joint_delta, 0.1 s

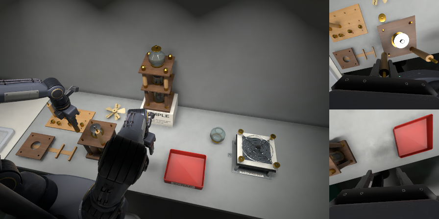R joints 15 3 14 124 -26 55 26, 328 -259 1051, 0 0 -100, -21 -98 0, 70. L joints -28 19 -3 109 -20 62 18, 381 98 1086, 0 1 -100, -33 -94 -1, 21. Torso joints 586. Base. Camera -116 -468 1887, 63 15 -77, 21 -98 -2

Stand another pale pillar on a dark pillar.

R500501500499500500500500 L473485518508505520514480
